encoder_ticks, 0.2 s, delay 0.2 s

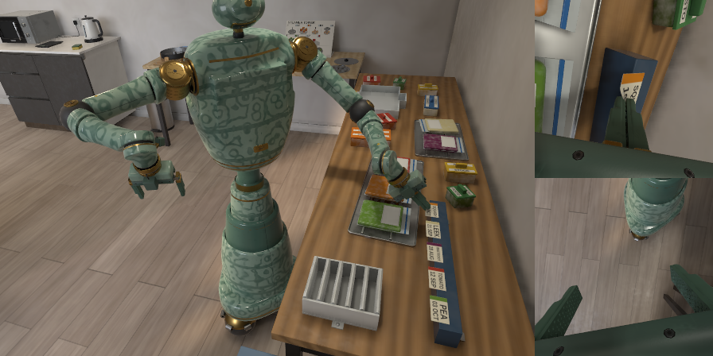R joints 51 83 -53 115 144 -124 100, 294 -398 1094, -31 14 -94, 42 91 0, 110. L joints 44 32 -53 72 31 -87 19, 597 373 934, 51 50 -70, 50 50 71, 0. Torso joints 448. Base. Camera 1217 -491 1702, -75 36 -55, 46 89 -6
2632,2989,1449,3355,3686,635,3188,110,2549,2415,1448,2872,2400,1054,2261,0,448,0,0,2048

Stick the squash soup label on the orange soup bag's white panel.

2626,3002,1451,3362,3681,649,3174,110,2541,2437,1444,2947,2427,989,2220,0,448,0,0,2048
